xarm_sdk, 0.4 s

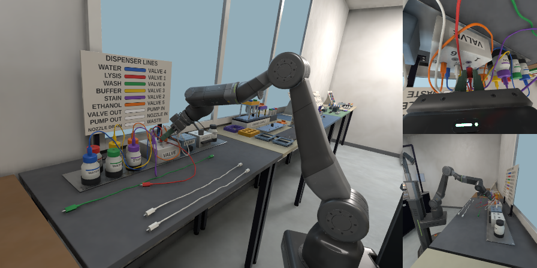R 708 -249 114, 70 10 -71, -15 99 0, 14. Base. Camera 370 615 410, 19 -94 -28, -97 -22 9
arm.set_servo_cartesian([708.2, -248.6, 114.0, -179.8, 44.7, -171.5])
arm.set_gripper_position(104)
base.move(0.0, 0.0, 0.0)

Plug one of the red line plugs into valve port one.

arm.set_servo_cartesian([708.1, -250.4, 99.4, -179.9, 44.7, -171.5])
arm.set_gripper_position(0)
base.move(0.0, -0.1, 0.0)
